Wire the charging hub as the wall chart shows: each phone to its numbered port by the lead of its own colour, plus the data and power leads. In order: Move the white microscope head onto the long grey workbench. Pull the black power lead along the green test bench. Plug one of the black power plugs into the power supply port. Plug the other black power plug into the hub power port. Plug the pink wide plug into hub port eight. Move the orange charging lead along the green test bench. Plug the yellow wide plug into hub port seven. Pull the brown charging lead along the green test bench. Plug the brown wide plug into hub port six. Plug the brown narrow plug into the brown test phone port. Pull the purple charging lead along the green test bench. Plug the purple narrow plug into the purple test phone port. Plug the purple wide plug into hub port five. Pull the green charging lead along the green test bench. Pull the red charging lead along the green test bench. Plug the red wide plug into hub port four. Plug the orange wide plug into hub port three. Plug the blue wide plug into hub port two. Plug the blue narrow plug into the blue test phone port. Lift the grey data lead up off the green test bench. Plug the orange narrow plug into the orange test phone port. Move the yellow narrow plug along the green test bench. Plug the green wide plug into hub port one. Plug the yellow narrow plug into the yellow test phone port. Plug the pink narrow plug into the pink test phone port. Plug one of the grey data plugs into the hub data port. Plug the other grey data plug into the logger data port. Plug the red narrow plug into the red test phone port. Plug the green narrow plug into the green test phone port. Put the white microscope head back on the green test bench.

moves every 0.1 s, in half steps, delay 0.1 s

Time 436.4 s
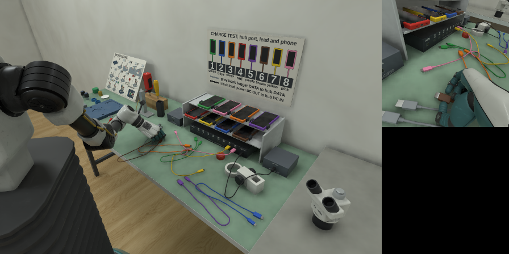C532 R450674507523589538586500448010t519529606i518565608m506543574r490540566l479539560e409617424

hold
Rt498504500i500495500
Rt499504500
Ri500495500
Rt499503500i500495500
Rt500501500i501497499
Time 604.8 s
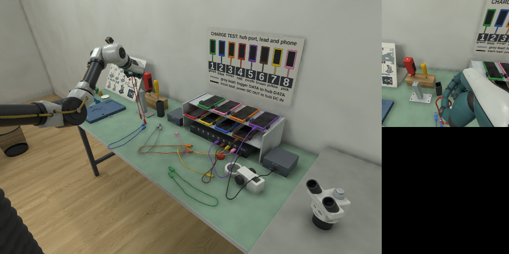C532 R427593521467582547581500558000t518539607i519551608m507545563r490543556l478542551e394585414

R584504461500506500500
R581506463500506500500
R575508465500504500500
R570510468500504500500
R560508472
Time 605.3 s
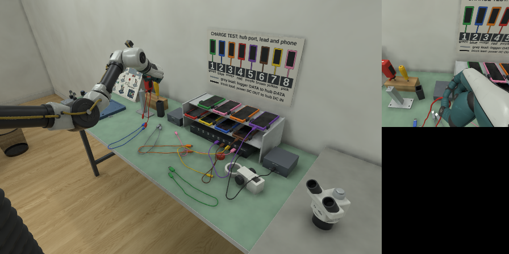C532 R450596512469582548584500555000t518539607i519551608m507545563r490543556l478542551e408583407

R553508475502502499500
R543506478502502499500
R536506481500502500500
R526504485
R516504487
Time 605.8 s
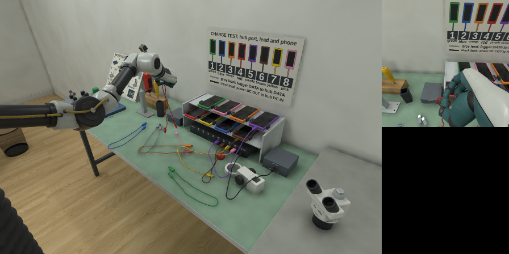C532 R464599506469582549585500553000t518539607i519551608m507545563r490543556l478542551e414580403

R509502492
R506502494
R501498494
hold
hold
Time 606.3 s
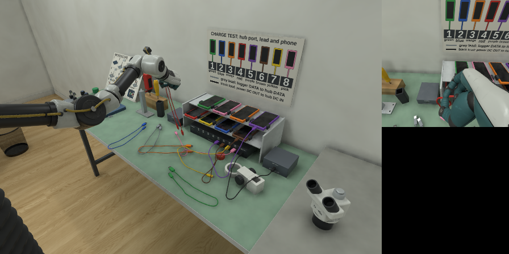C532 R468601505470582549585500553000t518539607i519551608m507545563r490543556l478542551e415579403

hold
hold
hold
R495494496
hold
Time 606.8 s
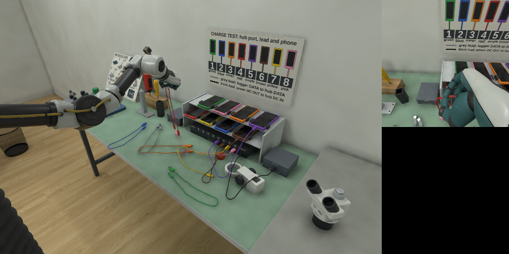C532 R468601505470582548585500553000t518539607i519551608m507545563r490543556l478542551e415579403

hold
hold
hold
hold
hold
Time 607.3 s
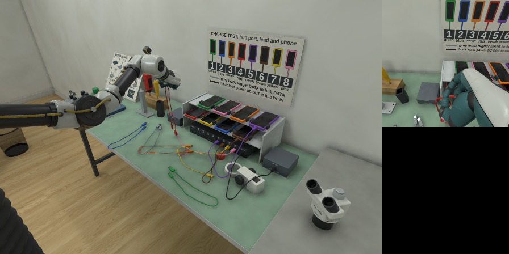C532 R467601505470582548585500553000t518539607i519551608m507545563r490543556l478542551e415580403

hold
hold
hold
hold
hold
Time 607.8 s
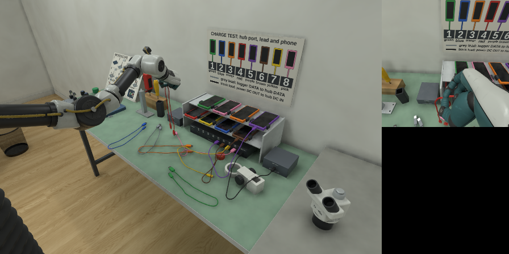C532 R467601505470582549585500553000t518539607i519551608m507545563r490543556l478542551e415580403

hold
hold
hold
hold
hold
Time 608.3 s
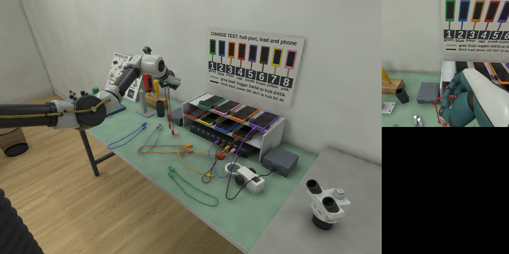C532 R467601505470582549585500553000t518539607i519551608m507545563r490543556l478542551e415580403

hold
hold
hold
hold
hold
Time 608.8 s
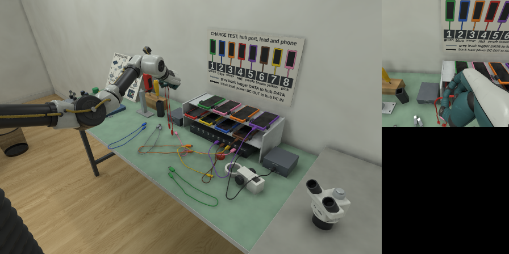C532 R467601505470582549585500553000t518539607i519551608m507545563r490543556l478542551e415580403

hold
hold
hold
hold
R501506487495500496500
R506518479487500492500
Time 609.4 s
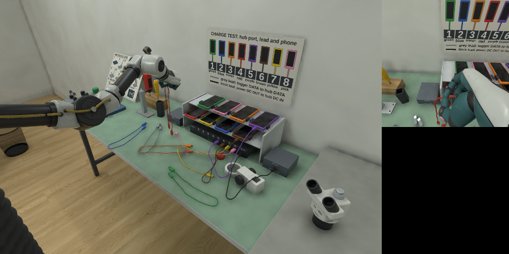C532 R467601505470582549585500553000t518539607i519551608m507545563r490543556l478542551e415580403

R506528477486500490500
R499534481487500492500
R485536488492502496500
R471532496
R462528494496504498500
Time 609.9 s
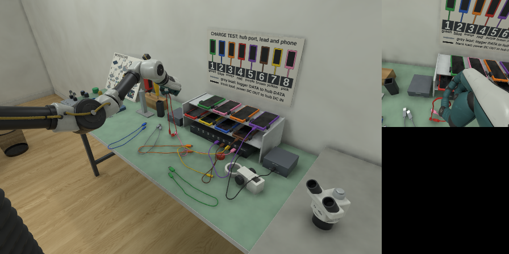C532 R468609501475588540585500552000t518539607i519551608m507545563r490543556l478542551e414583401

R459526489492504496500
R454528478488506493500
R452530464487506492500
R451532456489504495500
R452534453493504497500
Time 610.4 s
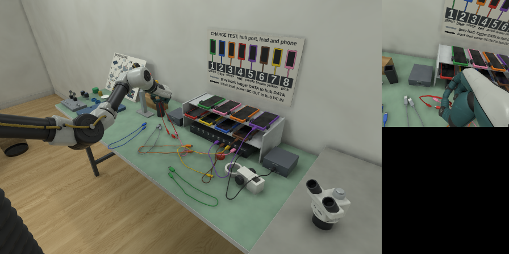C532 R457618496482592534587500548000t518539607i519551608m507545563r490543556l478542551e412594395

R453534452497504499500
R456536452500504500500
R457540454500504500500
R458544456498504501500
R461546459498504501500
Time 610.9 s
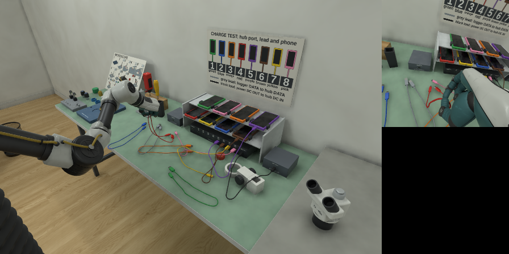C532 R445629484485593532590499545000t518539607i519551608m507545563r490543556l478542551e415603379

R461548459500506500500
R462548461500506500500
R463548462500506500500
R463550462
R467546464500504500500
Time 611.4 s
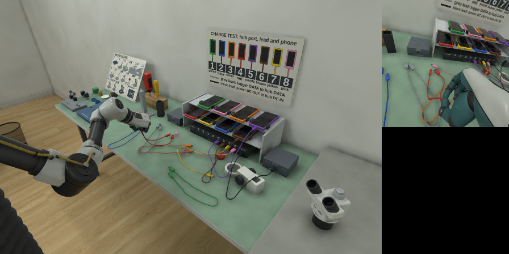C532 R436643473486593533592499540000t518539607i519551608m507545563r490543556l478542551e412611367

R471538471
R477534477498500501500
R479532480498498501500
R481532482500496500500
R482532481500496500500
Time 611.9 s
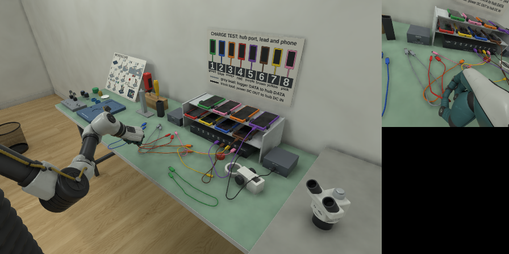C532 R429654466486594532592500538000t518539607i519551608m507545563r490543556l478542551e407616359

R481534479500496500500
R481532482499496498500
R481532482499496498500
R481532482500496500500
R482534481498496501500
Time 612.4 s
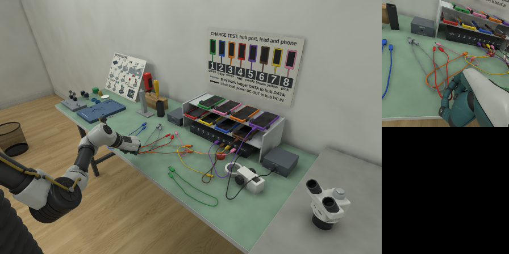C532 R424664461486594532591499542000t518539607i519551608m507545563r490543556l478542551e403620354

R482530481498496501500
R484526484500496500500
R489516491t501506495i502495495m500500502r499499502l500499501
Rt500497498i499506498m500499505r500498506l500499503
Rt500489501i498514500m499500508l501497506
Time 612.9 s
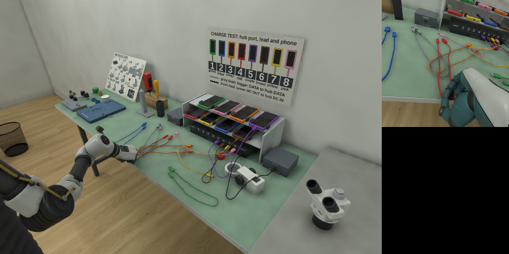C532 R420672456484594531589500545000t518539607i520552608m507545563r490542556l478541551e399622349

Rt499487502i498515501l501498507
Ri498509501m500500506r500500502
Rt499497499i499503500m500499504r500500502
Rt500500499r500500502
Rr500500502
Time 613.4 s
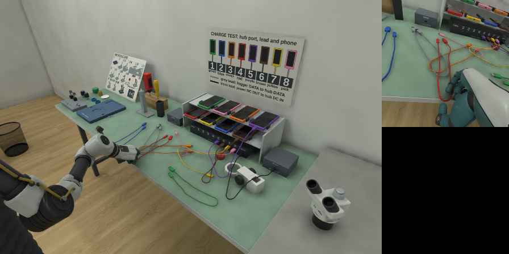C532 R420672457484594531589500545013t517527607i517567608m506544574r490541563l479539559e399622350

Rr500500502
R499494498
R499482498
R499468498
R501454494
R504448488
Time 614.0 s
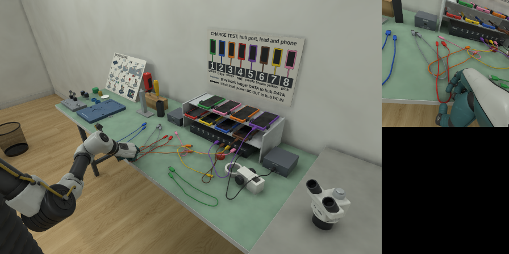C532 R420667456485594531589500545013t517527606i517567608m506544574r490541565l479539559e401621349

R506446484
R506450484
R503468491
hold
hold
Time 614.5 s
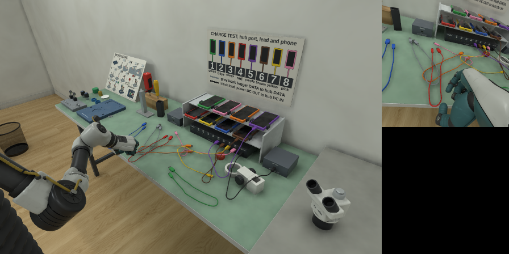C532 R422657453485594531589500545013t517527606i517567608m506544574r490541565l479539559e411614346

hold
hold
hold
R499498503
hold
hold
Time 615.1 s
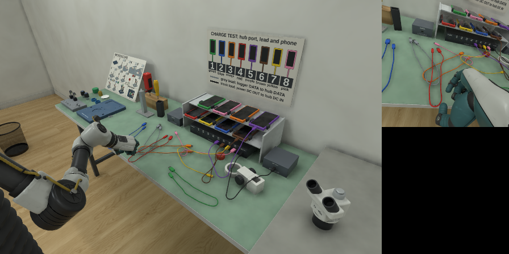C532 R422657453484594531589500545013t517527606i517567608m506544574r490541565l479539559e411614346

hold
B501500499
B505500497
B510500493
R498500504 B516501489
B522501485
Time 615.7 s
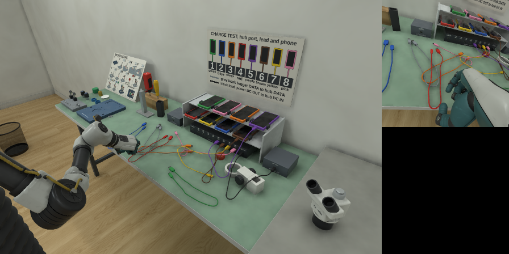C532 R423657454485594531590500544013t517527606i517567608m506544574r490541565l479539559e411614347

B527501481
B532500477
B537500474
B541501471
B544501469
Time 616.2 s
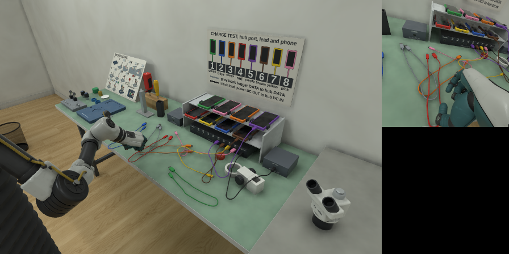C532 R431657462487594532593500536013t517527606i517567608m506544574r490541565l479539559e410615356

B546501467
B549500465
B552500463
B553500463
B553501462
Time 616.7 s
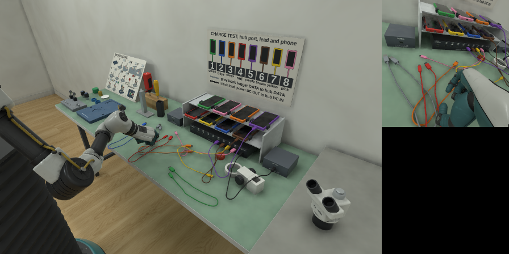C532 R444657473492594533597500523013t517527606i517567608m506544574r490541565l479539559e409614369

B554501462
B553500462
B551500464
B550501465
B547501467
